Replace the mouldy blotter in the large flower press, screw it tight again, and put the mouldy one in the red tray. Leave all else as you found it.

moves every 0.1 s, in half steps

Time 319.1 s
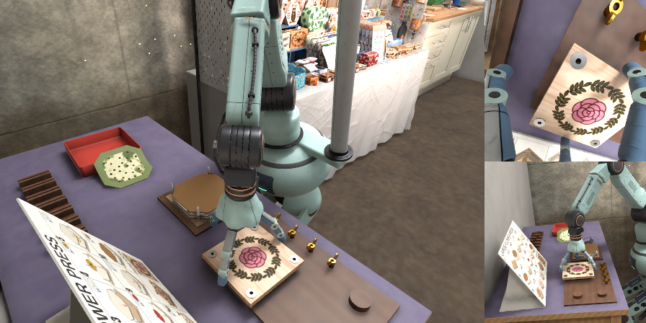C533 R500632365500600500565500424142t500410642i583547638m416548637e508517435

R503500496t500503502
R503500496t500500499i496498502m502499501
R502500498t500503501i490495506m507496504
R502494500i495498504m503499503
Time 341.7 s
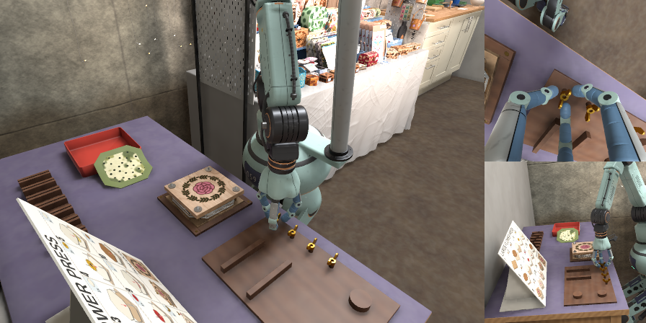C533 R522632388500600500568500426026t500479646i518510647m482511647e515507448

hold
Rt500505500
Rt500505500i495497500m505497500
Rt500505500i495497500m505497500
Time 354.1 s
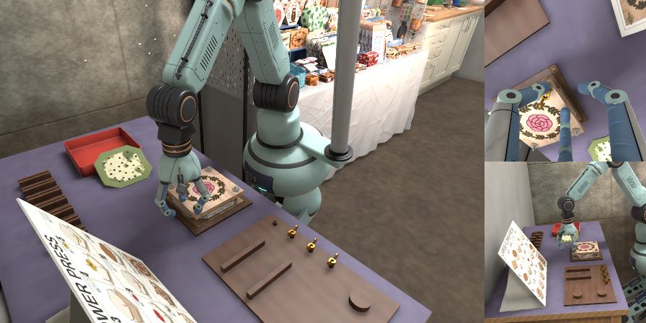C533 R467623388500600500404500530050t500465648i527516647m472516647e500509451

Rt500503499
hold
R496500499500498500500t500504499
R482500498500480500500t500504499
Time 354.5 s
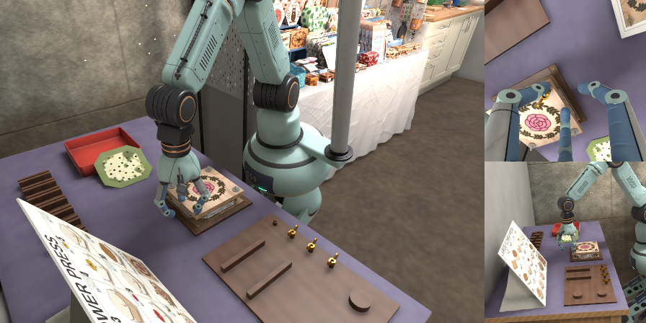C533 R466623388500600500404500528050t500465647i527516647m472516647e500510451

R470500498500460500500t500505498
R476500517500452500500t500506498
R491502537500448500500
R522500533500448500500
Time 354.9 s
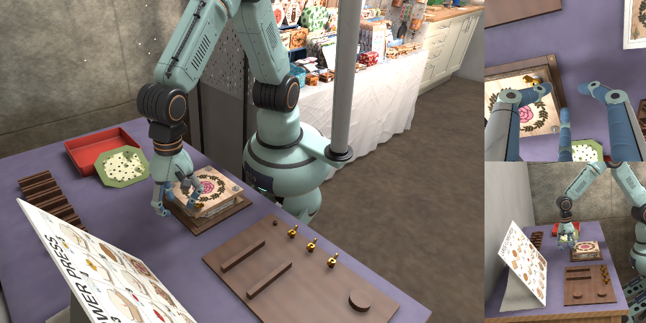C533 R462624391500600500400500495047t500470646i527516647m472516647e499509452

R551502513500448500500
R558502477500448500500
R547502450502446500500t500495502
R513500435500448500500t500495502
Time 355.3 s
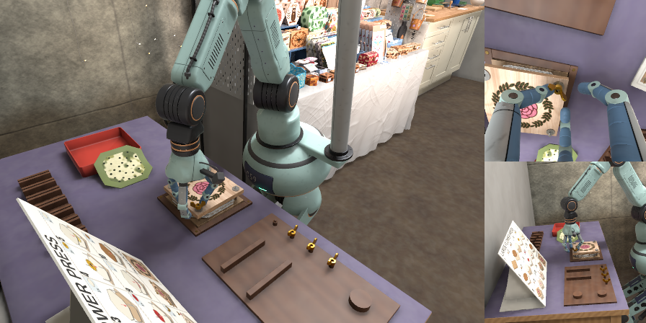C533 R472624388500600500410500457046t500471646i527516647m472516647e502509451

R482500437500450500500t500496501
R460502464500448500500
R454502498500450500500
R474500531498450500500t500504499
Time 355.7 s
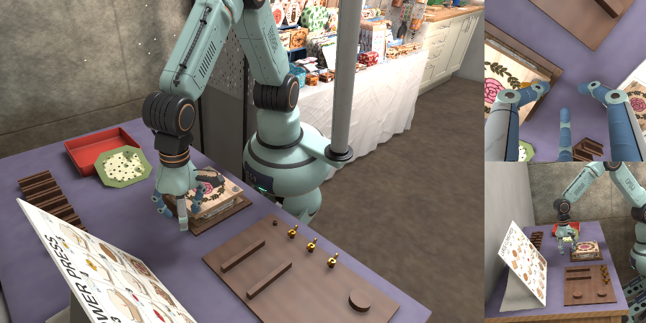C533 R466624380500600500432501427050t500464647i527516647m472516647e499513445

R506500549500448500500t500504499
R541500542500446500500
R564502519500448500500
R565502482500448500500t500497501
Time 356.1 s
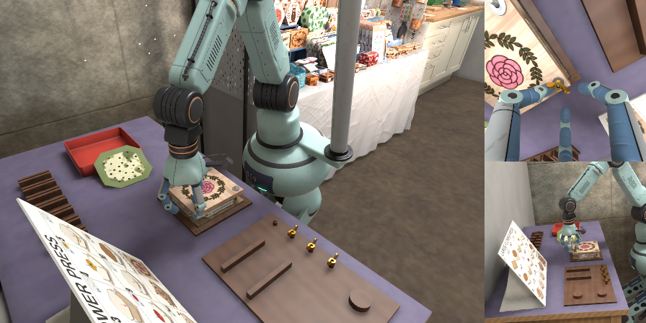C533 R473624387500600500465500406046t500470646i527516647m472516647e502509451

R549500454500450500500
R518500444500448500500t500498501
R487500450500450500500
R464500481500450500500t500504500
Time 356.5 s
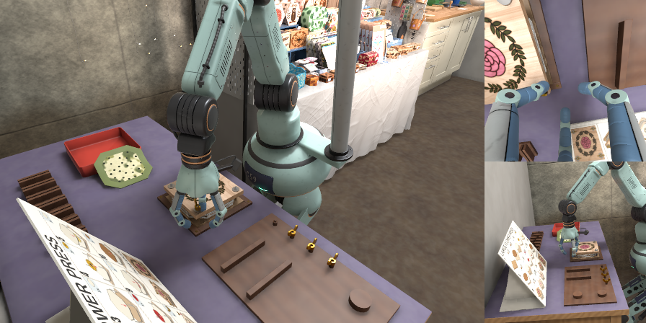C533 R478624379500600500499500400051t500463647i527516647m472516647e502512445

R455502516500448500500t500505499
R477502549500448500500
R512502562500448500500
R546500551500448500500
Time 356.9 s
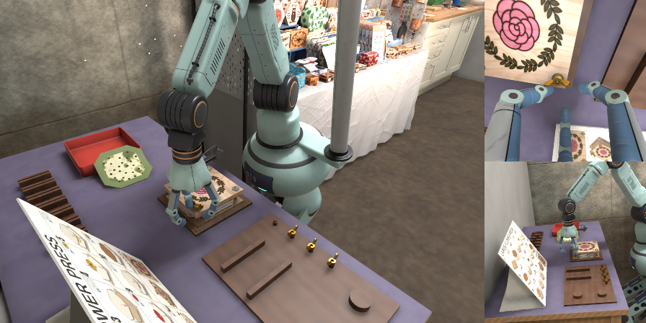C533 R474624385500600500541500409046t500470646i527516647m472516647e502509450

R563500525500450500500t500497501
R562500492500448500500
R543500465500450500500
R508500457502448500500t500502499
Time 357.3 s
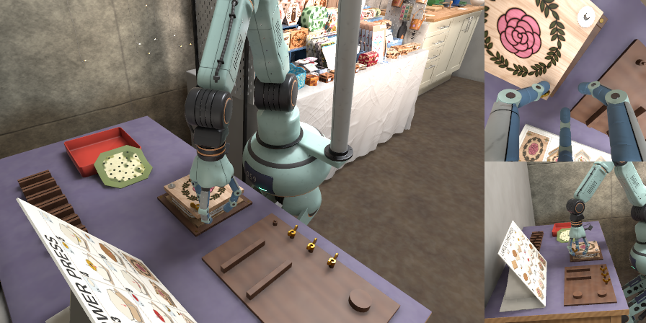C533 R486624385500600500573500431051t500463648i527516647m472516647e506508451

R475500464500450500500t500504499
R456500496500450498500t500503499
R454502528500452498500
R472502541500470500500
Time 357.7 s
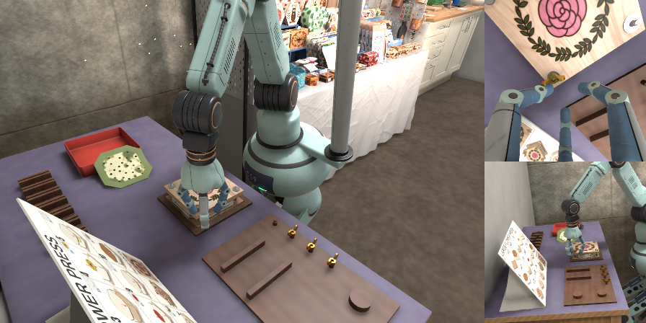C533 R479624384500600501593500462046t500470646i527516647m472516647e504509449

R495500536500488500500
R503500521500498500500t500497501
R501500508t500497501
hold
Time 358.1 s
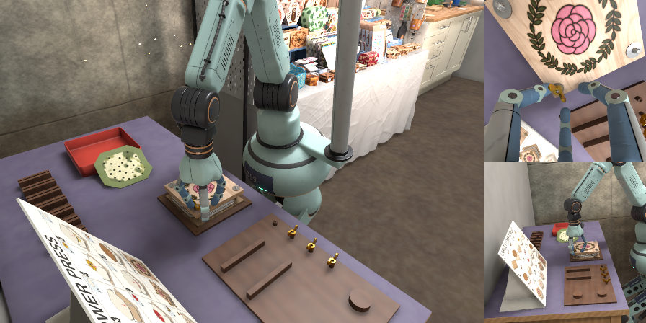C533 R478624388500600500595500468047t500469647i527516647m472516647e504507453

Rt500497500
R500500502500496500500
R501500504500470500500
R501498506500448500500
